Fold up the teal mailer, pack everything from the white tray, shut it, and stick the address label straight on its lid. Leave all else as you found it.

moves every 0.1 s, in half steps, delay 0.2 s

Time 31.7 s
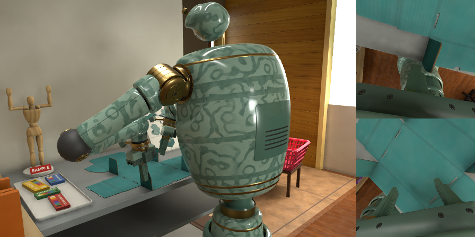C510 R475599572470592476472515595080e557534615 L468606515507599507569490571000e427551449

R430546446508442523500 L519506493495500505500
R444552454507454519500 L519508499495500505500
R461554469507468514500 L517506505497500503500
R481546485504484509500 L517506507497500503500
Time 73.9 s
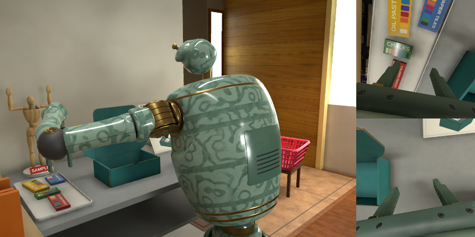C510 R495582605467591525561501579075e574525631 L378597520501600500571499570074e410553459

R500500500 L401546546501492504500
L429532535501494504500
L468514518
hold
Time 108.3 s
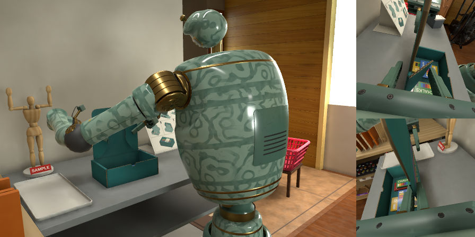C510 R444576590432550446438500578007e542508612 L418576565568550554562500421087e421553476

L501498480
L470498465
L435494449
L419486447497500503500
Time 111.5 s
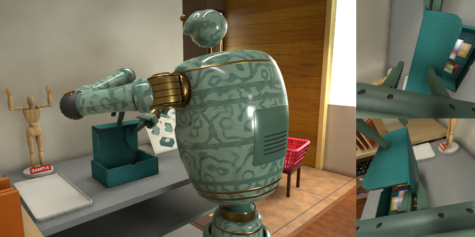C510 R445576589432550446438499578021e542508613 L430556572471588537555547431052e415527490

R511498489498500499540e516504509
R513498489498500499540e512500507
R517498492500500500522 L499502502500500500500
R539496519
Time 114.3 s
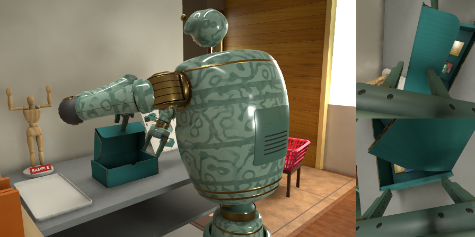C510 R466600583460586469439500579110e535498605 L436564566471588538554548431052e415531486

L518560470
L515564473
L512568478
L509570482
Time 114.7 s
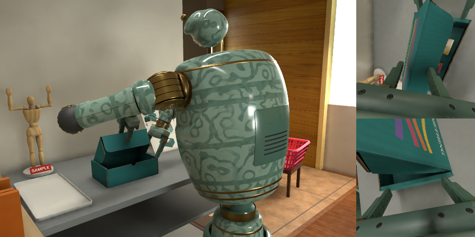C510 R466600583459586469439500579110e535498605 L442577558471588537554547430053e416539479

L511568482
L509562484
L505542489
hold
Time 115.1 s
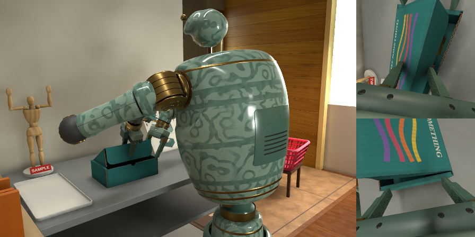C510 R466600583459586469439500579110e535498605 L445590554471588538554548431053e418547475

hold
hold
L503514490493500494506
R499510496 L510524478486500490521
R499498496 L513526476481500487500
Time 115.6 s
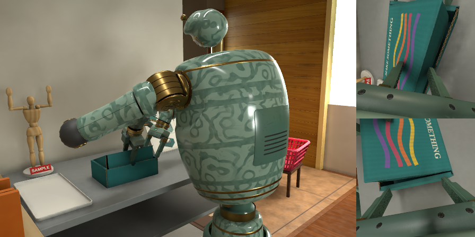C510 R466600583459586469439500579110e535498605 L446592553471588537554547430054e419548474

R502484499502498499460 L513522481481500487500
R523474508509496505460 L510516486485500488500
R547470519514492510460e546466523 L506512491486500490500
R558470524515490512460e565472534 L503508497488500491500
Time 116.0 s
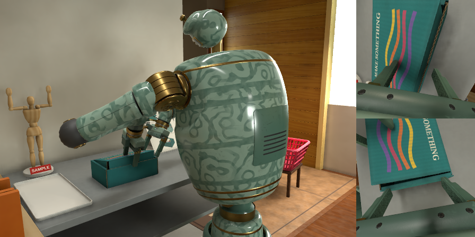C510 R466598583460586470438499579078e536494605 L448597549480594526558533425075e419548475

R550476522515492512500e558480530 L502508499491500494500e499496504
R536488512511494511500e542490520 Le501502502
R527498499506492508500e536508522 L501506498e502506501
R526500497505492505500e551532534
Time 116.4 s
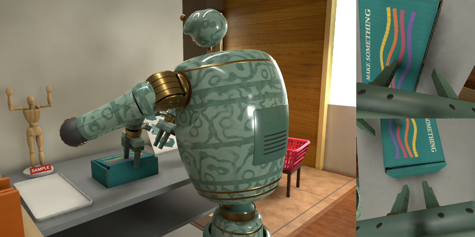C510 R477593588453585477435484574030e548489611 L449599548485597520559525423075e419547476

R521498506509494506500e569548545 L500504500
R518498511510496509500e575560545 L500504500
R518496511512496509500e571558536 L500504500
R520498510510496509500
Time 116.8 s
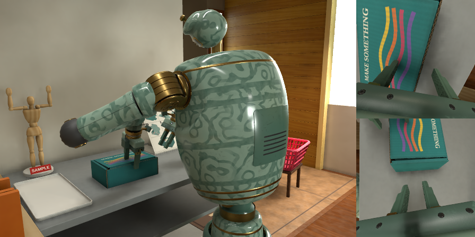C510 R482592589450584479432477570030e561498620 L449600548485597520559525423075e419548476

R520498510510496509500 L500504500
R521498506508494508500
R523498506508494508500e545524510 L501504498
R544498512517490515500e584548512 L501508498
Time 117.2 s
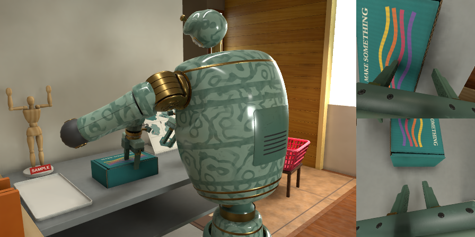C510 R486592590446582483432469566030e569504623 L449600548485597520559525423075e419548476

R581494524533480530500e654578504 L500516500
R609492533545474541500e703590478 L502514501
R620492538548474544500e712578443
R601494531542478536500e674550429 L502506499
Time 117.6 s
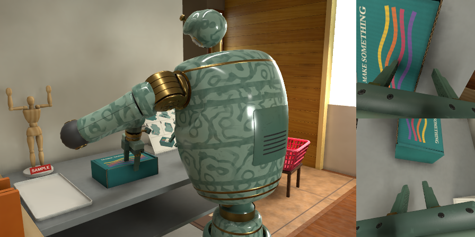C510 R499591594434574490432446550030e601518623 L449602548485597520559525423075e420549475

R567496520529484524500e607524442 L502500499
R543498511519488515500e567512458 L502494499
R536498512515490514500e552508462 L502488499
R539496510515490514500e550504462 L502484499
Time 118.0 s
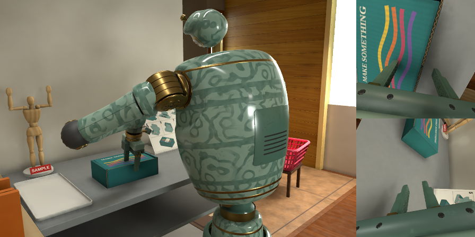C510 R518590600419559496442422524030e628525612 L449602548484597520559525424075e419549475

R539496510515492514500e545502462 L500482500
R537498510513492512500e538498467 L498484499
R531500508510494509500e528496474 L500486500e498494501
R527500507506496508500e520496480 L501490498e501498502
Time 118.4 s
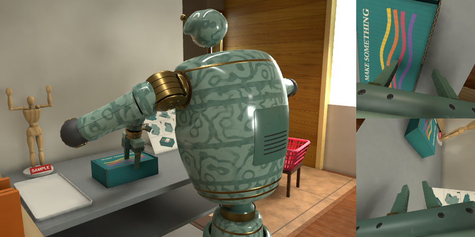C510 R526589602414550497450414511030e637526604 L449598548485597520559525423075e419547476

R524502504505498505500e517496484 L501490498e498494501
R522502504505498505500e514494487 L500490500
R524502504504498507500e511490490 L500488500
R526502505504498507500 L500488500
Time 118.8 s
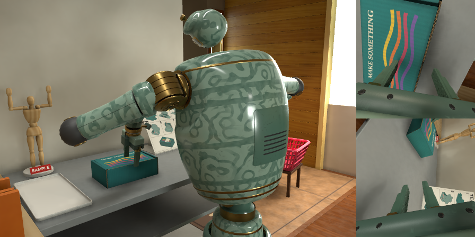C510 R531590604411546496454412505030e641524600 L449596548485597520559525423075e418546476

R523500506505498505500 L500490500
R523500506505498505500 L501490498
R524500504504496507500 L501490498
R526500505504496507500 L500490500500500500460
